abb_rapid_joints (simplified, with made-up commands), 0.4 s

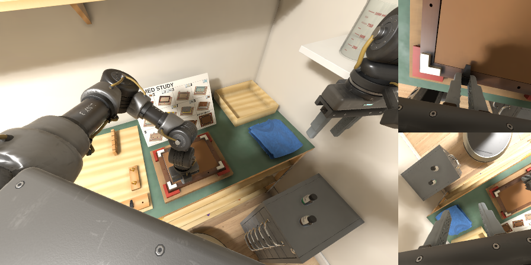R joints 132 24 -114 117 -68 32 157, 450 -170 462, 0 0 -100, -42 91 0, 50. L joints 75 24 -119 113 -62 -26 41, 368 178 68, -1 0 -100, 69 -72 0, 13. Torso joints 839. Base. Head 20 52. Camera 121 26 768, 58 21 -79, 34 -94 0
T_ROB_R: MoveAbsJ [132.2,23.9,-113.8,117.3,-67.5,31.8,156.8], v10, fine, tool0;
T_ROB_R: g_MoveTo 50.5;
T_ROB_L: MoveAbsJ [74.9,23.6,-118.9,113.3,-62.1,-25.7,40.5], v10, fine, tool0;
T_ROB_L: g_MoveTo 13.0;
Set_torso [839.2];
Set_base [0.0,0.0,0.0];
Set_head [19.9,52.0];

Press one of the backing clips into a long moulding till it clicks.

T_ROB_R: MoveAbsJ [132.2,23.8,-113.8,117.1,-67.5,31.8,156.8], v10, fine, tool0;
T_ROB_L: MoveAbsJ [74.1,23.5,-119.2,112.4,-61.5,-26.7,39.8], v20, fine, tool0;
T_ROB_L: g_MoveTo 0.4;
